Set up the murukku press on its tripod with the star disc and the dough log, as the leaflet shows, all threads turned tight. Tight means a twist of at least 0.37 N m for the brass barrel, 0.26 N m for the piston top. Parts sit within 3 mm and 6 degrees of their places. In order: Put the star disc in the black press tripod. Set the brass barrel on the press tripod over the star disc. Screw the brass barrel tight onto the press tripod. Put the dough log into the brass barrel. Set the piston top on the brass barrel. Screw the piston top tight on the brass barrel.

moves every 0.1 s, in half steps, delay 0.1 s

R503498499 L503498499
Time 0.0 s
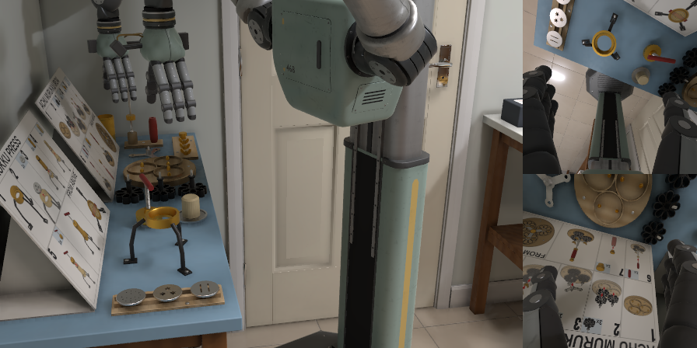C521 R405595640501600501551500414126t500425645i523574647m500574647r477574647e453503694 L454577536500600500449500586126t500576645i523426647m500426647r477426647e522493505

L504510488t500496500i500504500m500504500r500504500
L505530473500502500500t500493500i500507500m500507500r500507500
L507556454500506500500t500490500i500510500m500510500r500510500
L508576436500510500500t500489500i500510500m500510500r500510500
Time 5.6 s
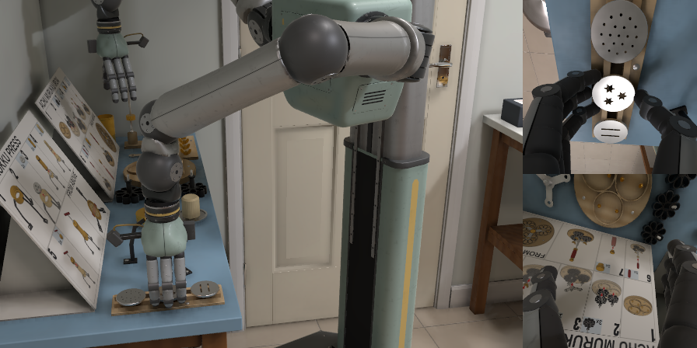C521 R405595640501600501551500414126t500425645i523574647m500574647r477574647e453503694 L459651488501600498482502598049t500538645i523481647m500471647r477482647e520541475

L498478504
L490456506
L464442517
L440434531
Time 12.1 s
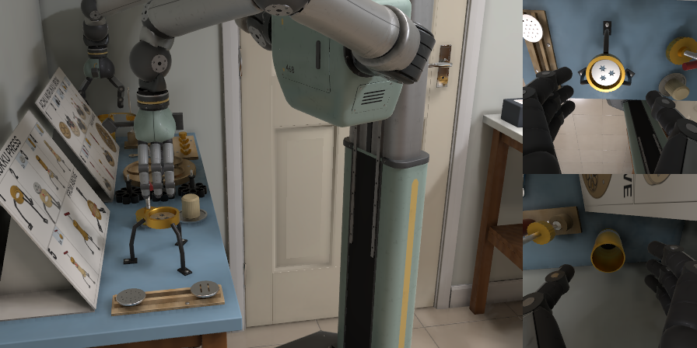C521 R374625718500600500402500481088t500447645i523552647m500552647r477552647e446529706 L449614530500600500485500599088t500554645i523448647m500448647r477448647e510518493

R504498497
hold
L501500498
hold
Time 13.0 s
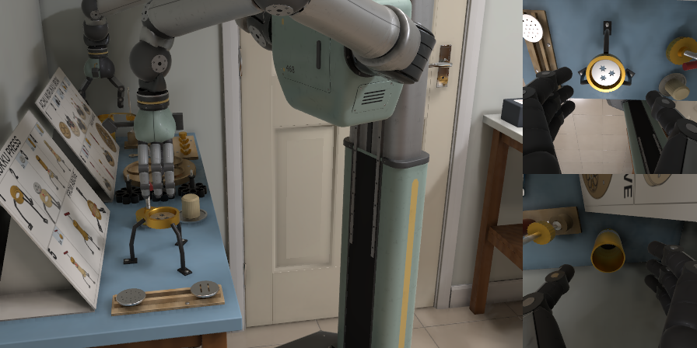C521 R374625718500600500402500481088t500447645i523552647m500552647r477552647e446529706 L449614530500600500485500599088t500554645i523448647m500448647r477448647e510518493

R504528505
R503528504i500495500m500495500r500495500
R505528503i500495500m500495500r500495500
R504524500t500502500i500495500m500495500r500495500
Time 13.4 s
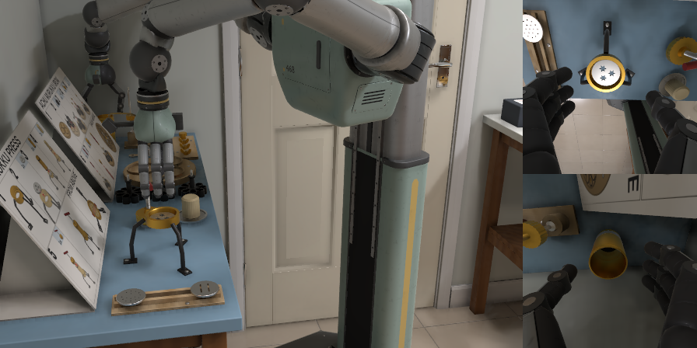C521 R374631718500600500402500481079t500451645i523547647m500547647r477547647e445532706 L449614530500600500485500599088t500554645i523448647m500448647r477448647e510518493

R504522500t500502500i500495500m500495500r500495500
R504520500t500503500i500495500m500495500r500495500
R504514500t500504500i500495500m500495500r500495500
R503508499t500504500i500495500m500495500r500495500
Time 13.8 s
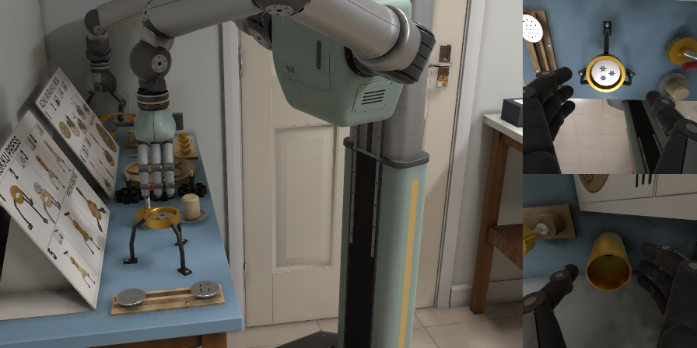C521 R374637719500600500402500481072t500452645i523542647m500542647r477542647e445534706 L449614530500600500485500599088t500554645i523448647m500448647r477448647e510518493

R503502499t500504500i500495500m500495500r500495500
Rt500504500i500495500m500495500r500495500
Rt500505500i500495500m500495500r500495500
Rt500505500i500495500m500495500r500495500
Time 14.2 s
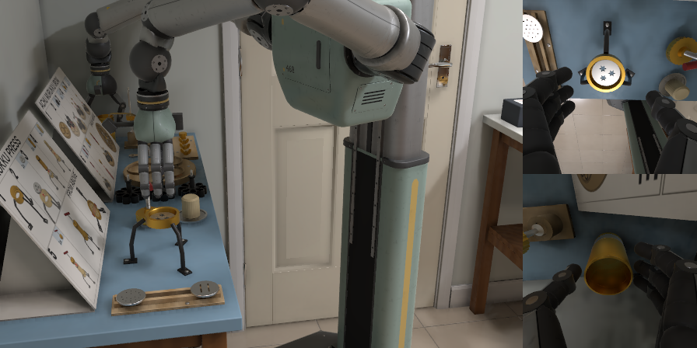C521 R374638719500600500402500481062t500456645i523536647m500536647r477536647e444535706 L449614530500600500485500599088t500554645i523448647m500448647r477448647e510518493

Rt500505500i500495500m500495500r500495500
Rt500505500i500495500m500495500r500495500
Rt500505500i500495500m500495500r500495500
Rt500505500i500495500m500499500r500495500
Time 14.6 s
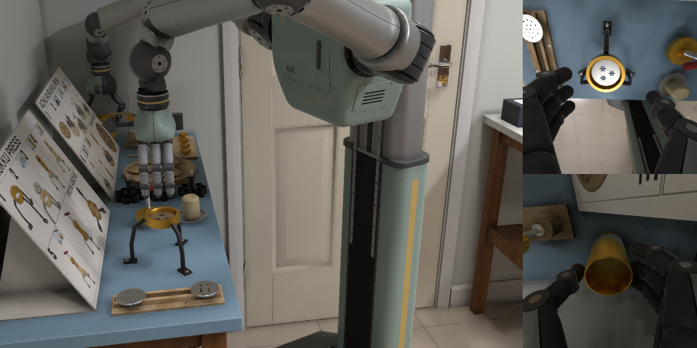C521 R374638719500600500402500481052t500461645i523531647m500531647r477531647e444535706 L449614530500600500485500599088t500554645i523448647m500448647r477448647e510518493

Rt500505500i500495500r500495500
Rt500500499i500495500m500501500r500495500
Ri500495500r500495500
Rt500499500i500495500r500495500
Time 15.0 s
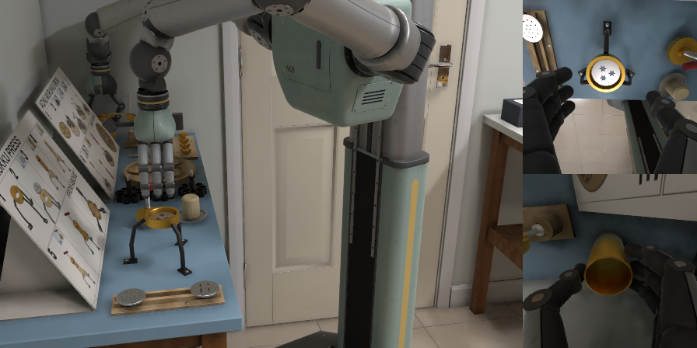C521 R374638719500600500402500481049t500464645i523525647m500531647r477525647e444535706 L449614530500600500485500599088t500554645i523448647m500448647r477448647e510518493

Ri500495500r500495500
Ri500499500r500495500
Rr500495500
Rt500504499i500497499m500498499r500498499
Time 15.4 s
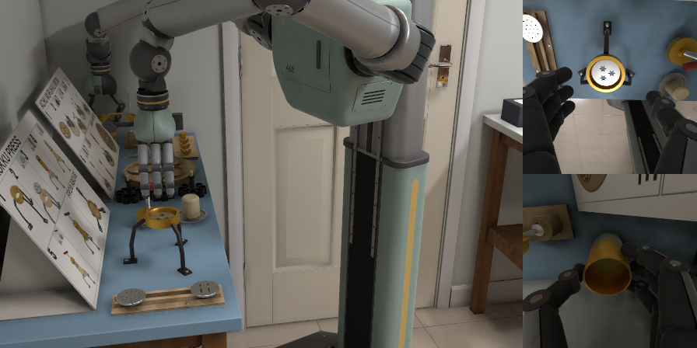C521 R374638719500600500402500481051t500463645i523521647m500531647r477520647e444535706 L449614530500600500485500599088t500554645i523448647m500448647r477448647e510518493

Rt500513498i500492498m500493499r500495498
Rt500521495i500489497m500489498r500491497
Rt500523494i500488496m500489498r500489496
Rt500523494i500488496m500489497r500488496
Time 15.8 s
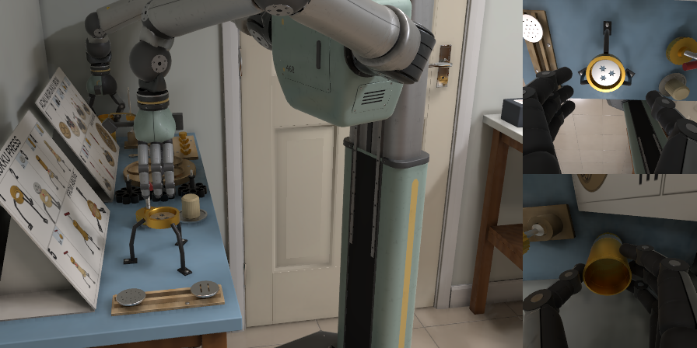C521 R374638719500600500402500481046t500465645i523520647m500529646r477518647e444535706 L449614530500600500485500599088t500554645i523448647m500448647r477448647e510518493

R505494498t500516496i500491497m500491498r500491497
R506492497
hold
Rt500519496i500490497m500490498r500490497
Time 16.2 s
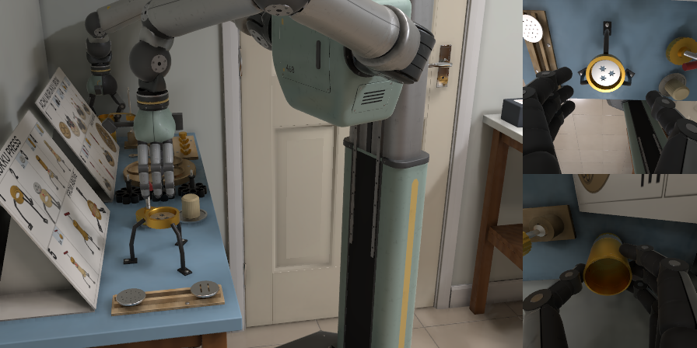C521 R375638718500600500402500481046t500465645i523520647m500529646r477518646e445535706 L449614530500600500485500599088t500554645i523448647m500448647r477448647e510518493

R504494500t500521495i500488497m500489498r500489497
Rt500522494i500488496r500488496
R504488500m500488497
R504472500
R505456498
R504440497
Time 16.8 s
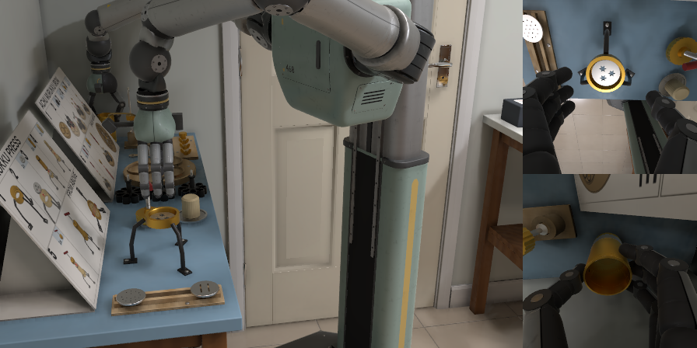C521 R375636719500600500402500481046t500465645i523519647m500529646r477518647e445534707 L449614530500600500485500599088t500554645i523448647m500448647r477448647e510518493

R505430498
R506420497
R506412497
R507410495
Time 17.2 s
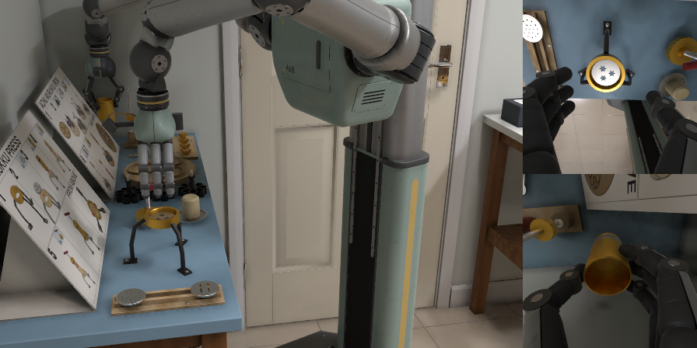C521 R375622718499600500402499481046t500465645i523519647m500529646r477518647e448527707 L449614530500600500485500599088t500554645i523448647m500448647r477448647e510518493

R508410493501498498500e502450471
R509408491501490498500e504440463
R508412489500474500500e504444463
R509418487500448500500e508448464
